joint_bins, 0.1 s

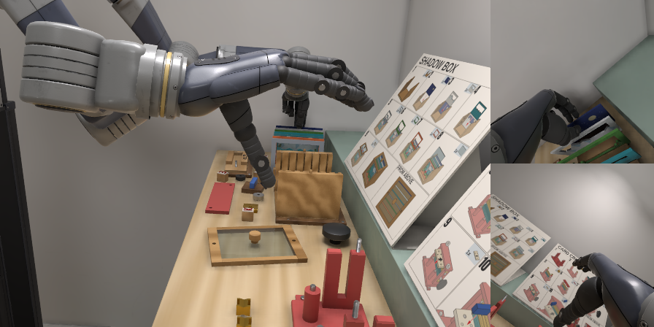R joints -4 34 73 96 48 -87 -75, 528 -403 293, 70 12 -71, 70 12 71, 96, tips 15 -12 123, 21 106 124, 4 106 125, -13 107 122, -28 104 102. L joints 24 44 -30 49 -23 -84 86, 583 440 108, 1 11 -99, -8 -99 -11, 12, tips 15 -33 125, 24 -60 125, 6 -60 125, -10 -40 66, -21 -39 60. Torso joints 721. Base. Camera 484 -836 406, -4 95 -31, 100 6 3

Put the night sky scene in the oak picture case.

128 128 128 128 128 128 128 255 128 128 128 128 128 128 128 128 128 128 128 128 128 128 128 128 128 128 128 128 128 128 4 128 127 128 128 129 128 128 129 128 128 128 128 128 128 128 128 128 128 128
